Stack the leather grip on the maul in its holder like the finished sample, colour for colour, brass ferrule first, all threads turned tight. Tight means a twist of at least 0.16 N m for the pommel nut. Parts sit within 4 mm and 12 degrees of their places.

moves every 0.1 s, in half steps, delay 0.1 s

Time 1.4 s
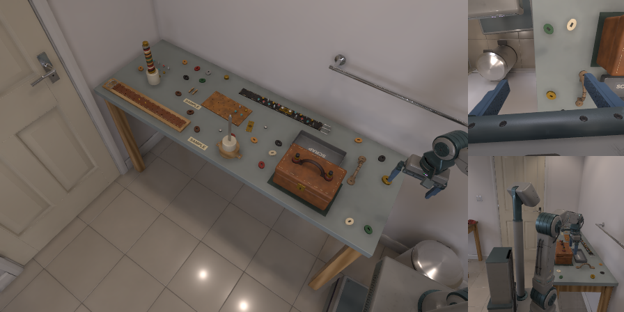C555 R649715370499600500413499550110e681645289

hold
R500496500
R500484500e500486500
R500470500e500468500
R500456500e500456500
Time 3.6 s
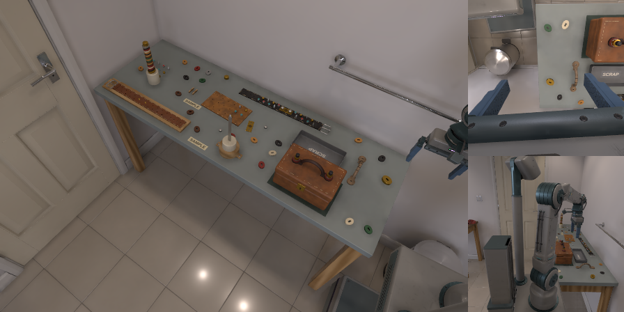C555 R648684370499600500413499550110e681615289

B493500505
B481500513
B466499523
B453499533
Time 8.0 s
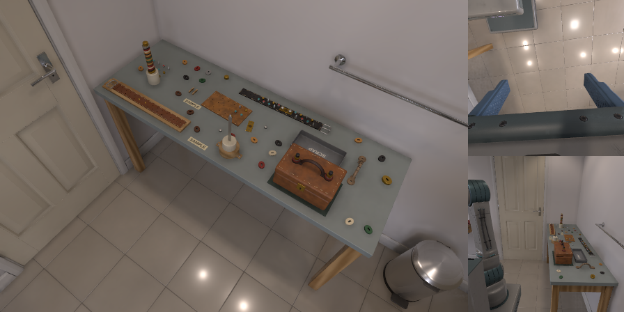C555 R553684204499600499440499420110e638615226

B510500499
R499500502 B517500500
B524500500
B530500500
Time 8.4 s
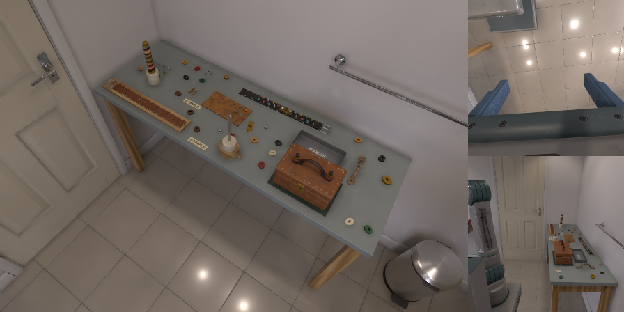C555 R551684206499600499440499420110e635615229

B535500500
B540500501
B546500501
B551500501
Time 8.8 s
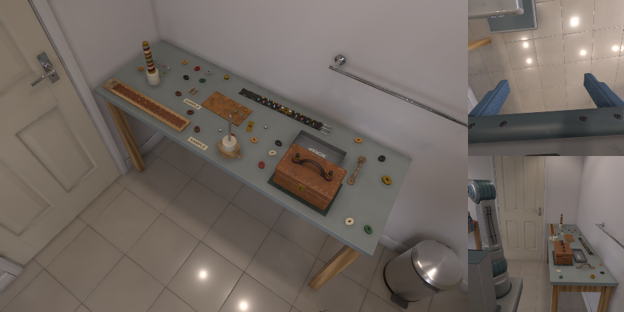C555 R540684214499600499440499420110e624615237

B556500501
B560500501
B564500500
B568500500
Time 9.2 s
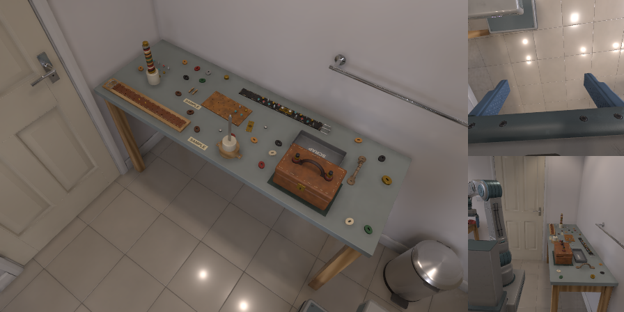C555 R522684227499600499440499420110e606615250

B571500500
B573500501
B575500501
B576500501
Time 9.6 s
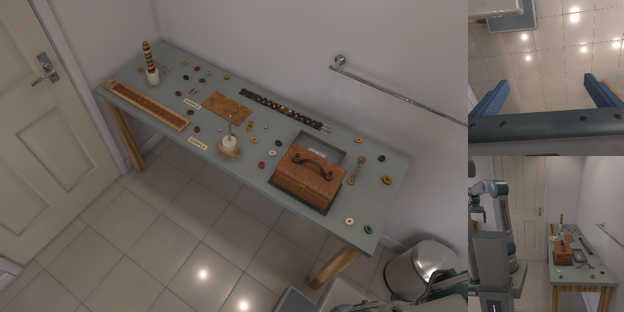C555 R498684245499600499440499420110e583615268

B577500501
B578500500
B578500500
B578500500
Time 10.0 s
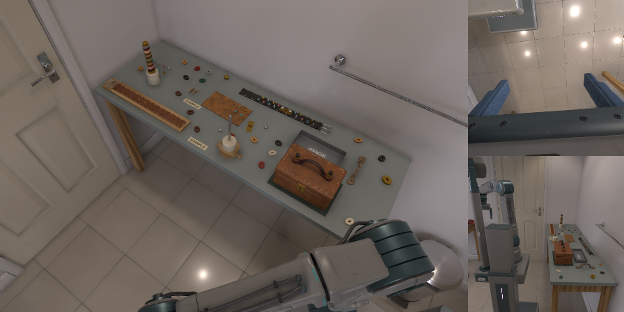C555 R473684263499600499440499420110e557615286

B577500501
B575500501
B572500501
B570500501
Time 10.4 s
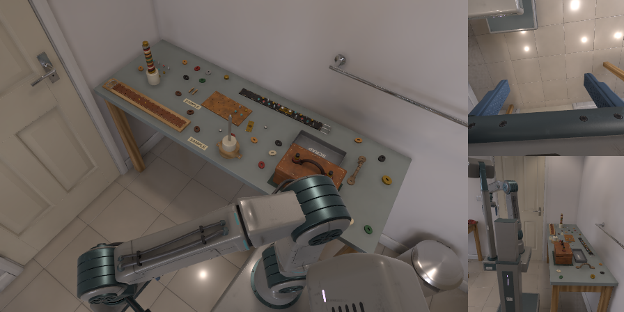C555 R447684282499600499441499420110e532615305

B567500501
B563500500
B559500500
B555500500
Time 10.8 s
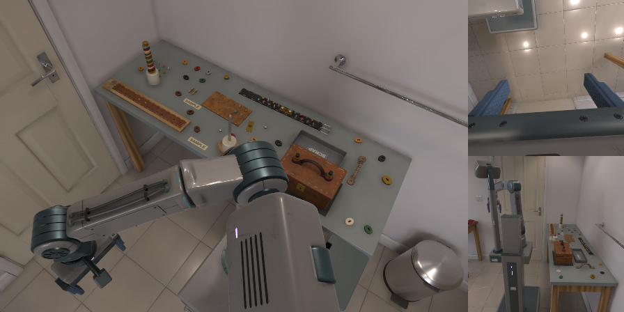C555 R425684299500600499441499420110e510615322

B550500501
B545500500
B540500500
B534500500
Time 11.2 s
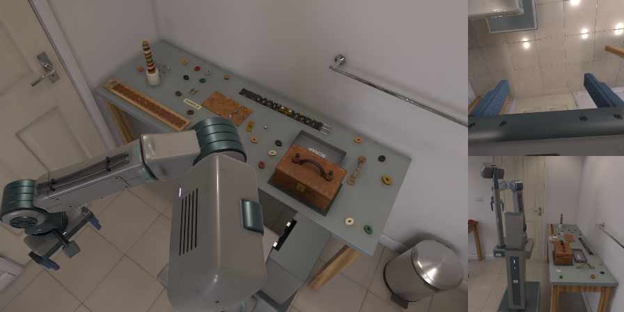C555 R408684311500600499441499419110e493615334

B528500500
B522500500
B516500500
B509500500
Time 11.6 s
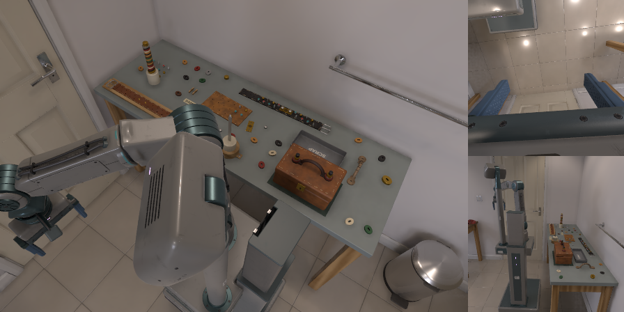C555 R398684318500600499441499419110e483615342

hold
hold
hold
hold
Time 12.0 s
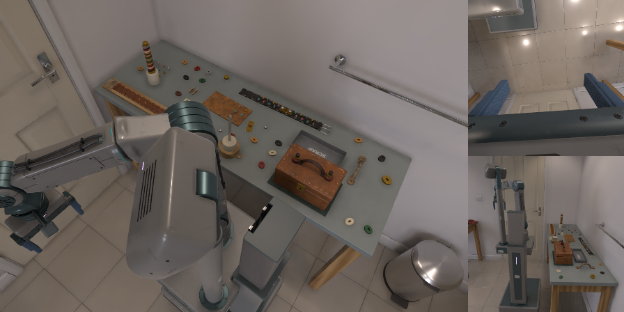C555 R397684319499600499441499419110e481615343

R509502527498504499460
R518504555499506498460
R529506584497510495460
R534508598497512495483
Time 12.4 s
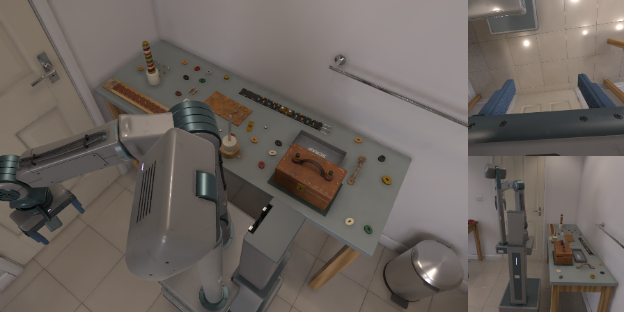C555 R398685325500600499439499421077e483614344

R537512607497514495500
R541510610497514495500
R541510610497514495500
R539510610497514495500
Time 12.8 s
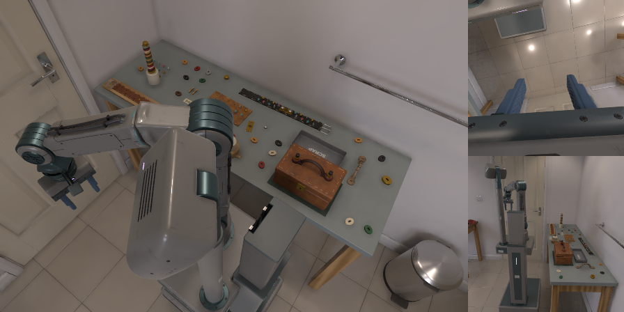C555 R406687346503600496432499427060e490614345

R541512609497512495500
R545512608497512495500
R550514605497512495500
R553514603497512495500
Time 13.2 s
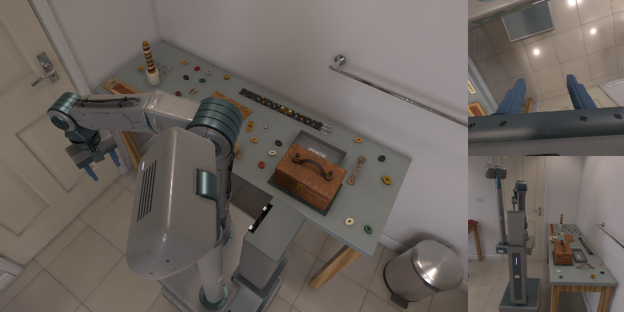C555 R414689368506600493426499433060e493615346

R556514600495512495500
R558516599495512495500
R563516596495512495500
R566518592495510495500
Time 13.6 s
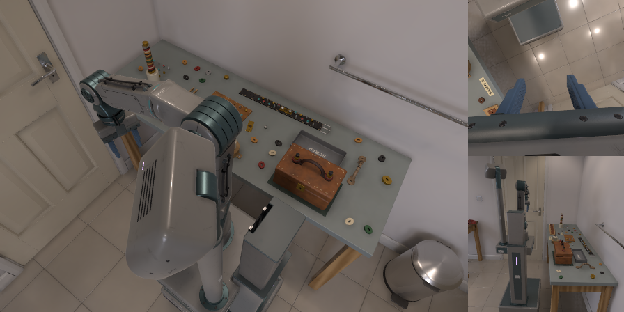C555 R426692389508599489420500440060e491615347

R572516588495510497500
R577518583495508497500
R585518577495508495500
R591518570493506494500
